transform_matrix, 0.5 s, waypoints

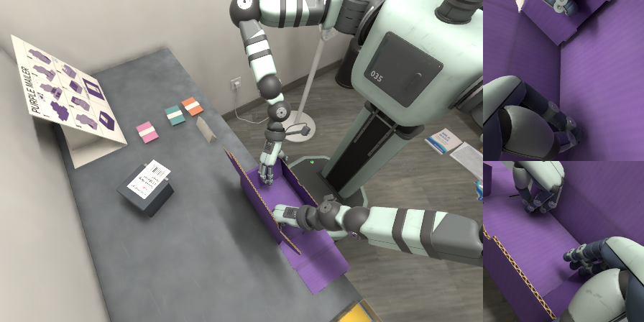R 396 -43 830, -21 35 -92, 94 32 -9, 81, tips 12 -7 103, 17 90 104, 3 89 105, -11 90 102. L 482 89 794, 15 4 -99, -53 85 -5, 0, tips 8 -35 103, 16 -31 101, 4 -43 106, -10 -39 101. Base. Camera 689 197 1510, -27 -43 -86, -85 53 0
right matrix: -0.265 0.942 -0.206 0.396 0.880 0.323 0.347 -0.043 0.393 -0.089 -0.915 0.830; gripper: 0.081; thumb: 0.012 -0.007 0.103; index: 0.017 0.090 0.104; middle: 0.003 0.089 0.105; ring: -0.011 0.090 0.102
left matrix: -0.834 -0.530 0.155 0.482 -0.531 0.847 0.037 0.089 -0.151 -0.052 -0.987 0.794; gripper: 0.000; thumb: 0.008 -0.035 0.103; index: 0.016 -0.031 0.101; middle: 0.004 -0.043 0.106; ring: -0.010 -0.039 0.101
base: 0.000 0.000 0.000

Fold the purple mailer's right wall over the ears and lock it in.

right matrix: -0.559 0.818 -0.134 0.382 0.771 0.572 0.278 -0.058 0.304 0.052 -0.951 0.818; thumb: 0.013 -0.010 0.103; middle: 0.004 0.090 0.105; ring: -0.012 0.088 0.103
left matrix: -0.837 -0.530 0.139 0.480 -0.529 0.847 0.043 0.091 -0.141 -0.038 -0.989 0.784; thumb: 0.014 -0.051 0.097; middle: 0.004 -0.034 0.103; ring: -0.010 -0.038 0.101
